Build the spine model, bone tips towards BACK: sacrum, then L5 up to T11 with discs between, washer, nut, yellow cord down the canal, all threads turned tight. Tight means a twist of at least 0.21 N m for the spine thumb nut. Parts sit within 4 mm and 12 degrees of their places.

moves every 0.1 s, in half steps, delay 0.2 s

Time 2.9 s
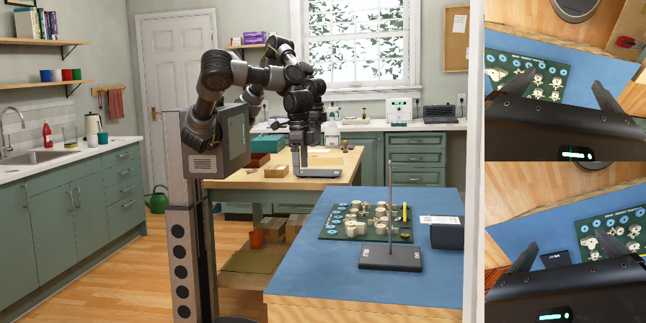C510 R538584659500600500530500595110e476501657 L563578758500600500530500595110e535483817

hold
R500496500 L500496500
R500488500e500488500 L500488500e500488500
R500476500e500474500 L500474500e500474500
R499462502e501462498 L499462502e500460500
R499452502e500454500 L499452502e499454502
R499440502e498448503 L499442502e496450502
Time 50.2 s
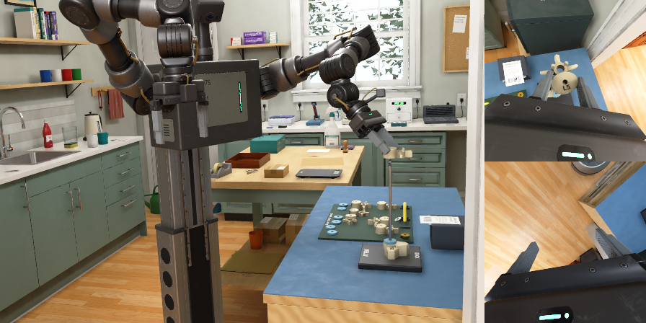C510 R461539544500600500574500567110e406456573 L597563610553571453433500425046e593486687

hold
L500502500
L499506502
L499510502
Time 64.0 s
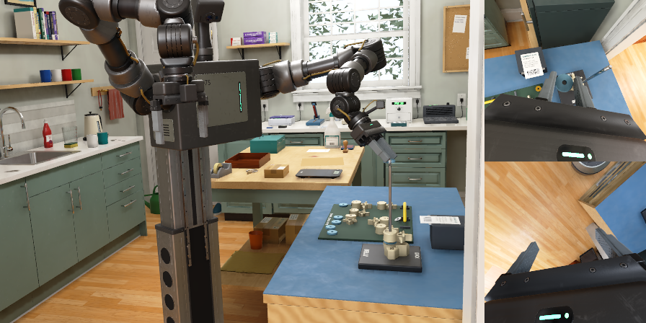C510 R460539544500600500574500567110e406456572 L601569628553570452433500426033e600489698

L485492434
L492510460
L496512483
hold
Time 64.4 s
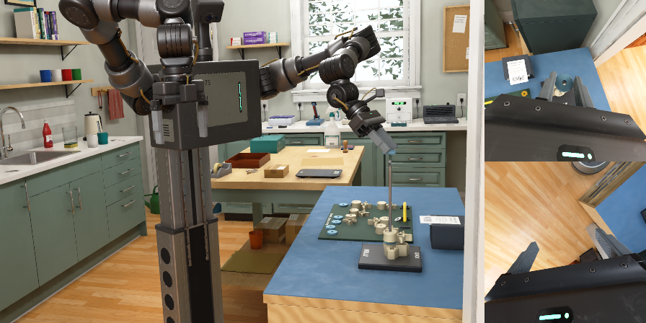C510 R460539544500600500574500567110e406456573 L597564611553571454434501425033e593487687

hold
hold
L500500500
L501504498
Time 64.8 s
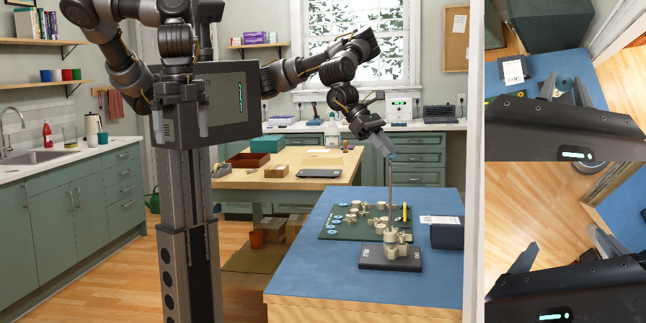C510 R461538544500600500574500567110e406456573 L597565610553571453434500425033e593488686

L502508501
L502512501
L499512502
L500512500
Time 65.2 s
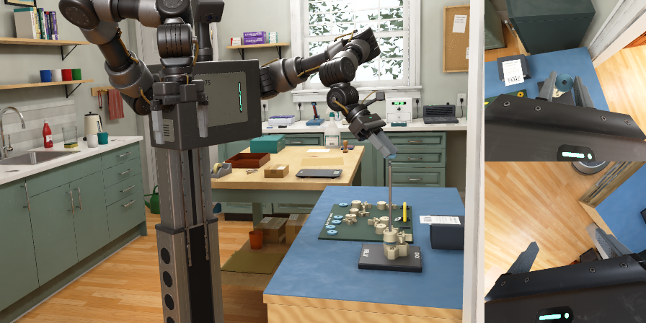C510 R461539544500600500574500567110e406456573 L597565610553571453434500425033e593489686

L500512500
L500512500
L499512502
L499512502
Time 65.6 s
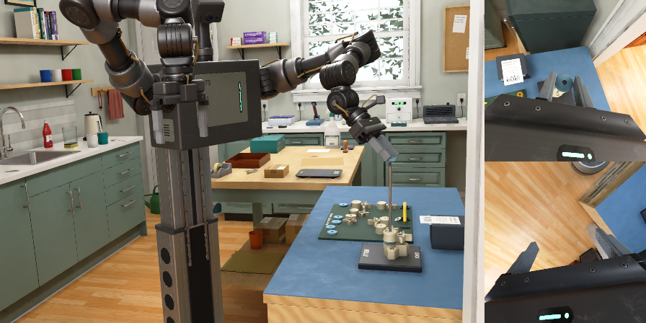C510 R461539544500600500574500567110e406456573 L597568610553571453434500425033e594490685

L499512502
L500512500
L500512500
hold
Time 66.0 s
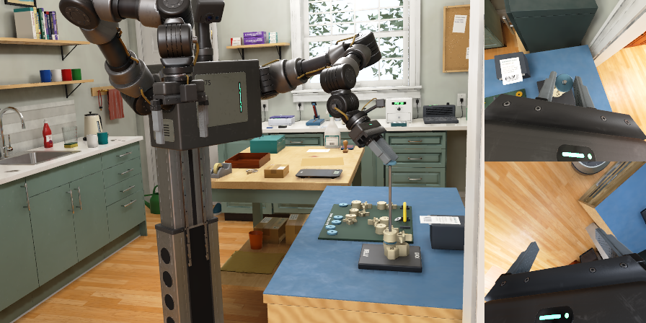C510 R461539544500600500574500567110e406456573 L597570610553571453433500425033e594492685

hold
hold
L499520502
L499544502
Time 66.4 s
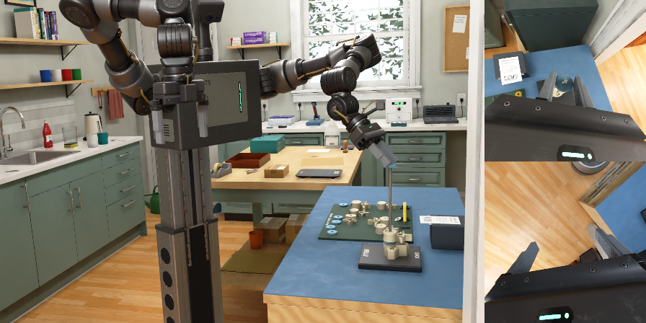C510 R461539544500600500574500567110e406456573 L597572610553571453434500425033e594493685

L500574500
L500594500e504564486
L502606501e502570485
L502608501e500572488
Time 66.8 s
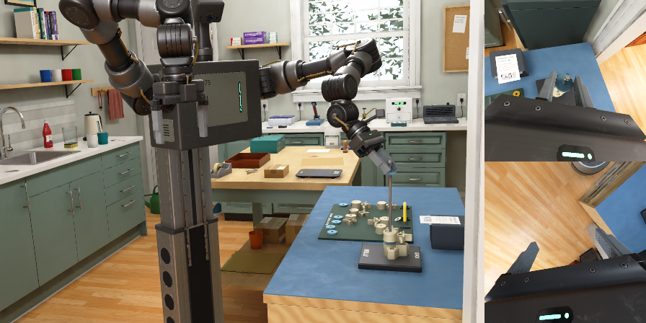C510 R460539544500600500574500567110e406456573 L597581610553571453434501425033e595502683

L499608502
L499606502
L499600502
L500586500
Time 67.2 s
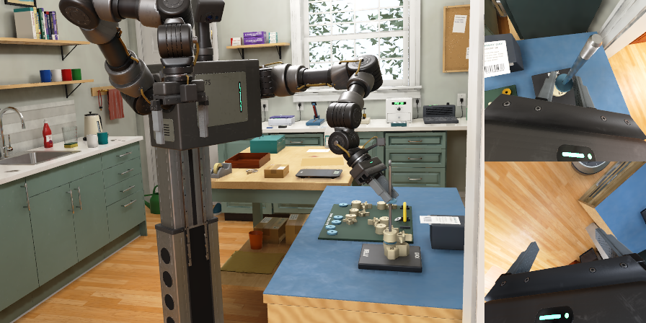C510 R461539544500600500574500567110e406456572 L597603610553571453434501425033e594517680

L500562500
L499538502499500502511
L499518502
hold
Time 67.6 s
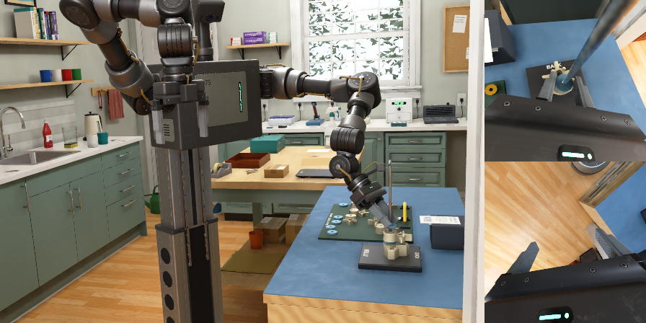C510 R461539544500600500574500567110e406456573 L597618610553571453434500425033e593526680

hold
hold
hold
L489482510e501484498
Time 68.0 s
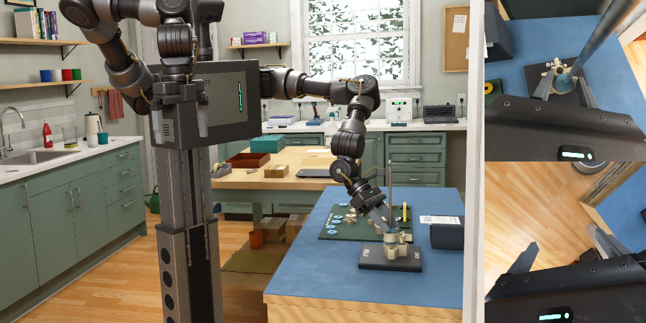C510 R461539544500600500574500567110e406456573 L597619610553571453434500425044e593527680

L474464524
L460444546
L456442571
L477458598
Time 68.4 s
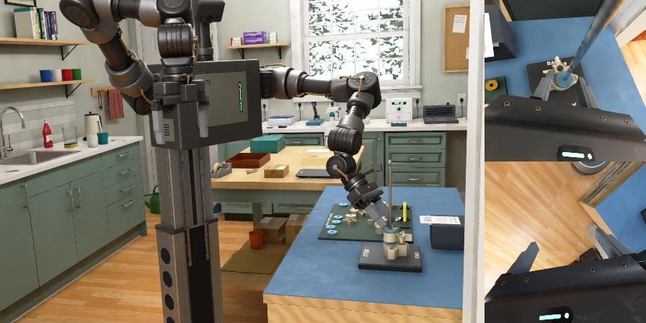C510 R461539544500600500574500567110e406456572 L593614615553571453434500425044e594523681

L502486619
L524508632e543498590
L532520635500500500512e549512622
L529522624e546530649
